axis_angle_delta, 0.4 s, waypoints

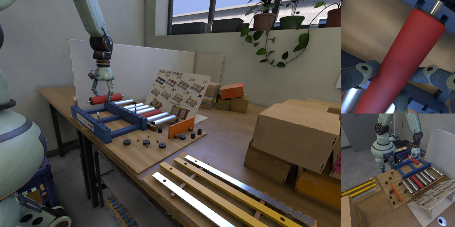R 376 169 892, 0 0 -100, 1 100 0, 37, tips 0 -33 146, 18 15 143, -17 15 143. Base. Camera 15 -581 1108, 71 62 -34, 67 -74 6

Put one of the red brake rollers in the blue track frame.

position: -0.7 -0.4 -4.1; rotation: -0.61 0.79 0.04 0.4; gripper: 2.2; thumb: 0.0 1.6 -0.5; index: -0.7 -0.8 -0.4; middle: 0.7 -0.9 -0.4
base: 0.0 0.0 0.0
